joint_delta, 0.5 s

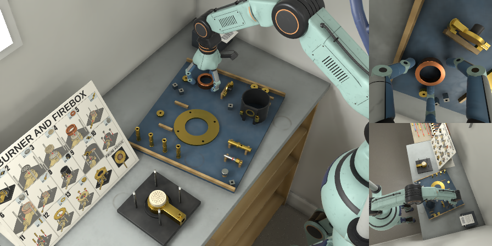R joints 5 51 75 0 49 -105, 604 -54 24, 1 0 -100, -18 98 -1, 72, tips 0 -44 146, 38 22 147, -38 22 146. Torso joints 308. Base. Camera -48 901 1229, 39 -49 -78, -79 -61 0

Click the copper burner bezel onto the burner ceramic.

R500499502500498500483t500509490i492495489m508495489
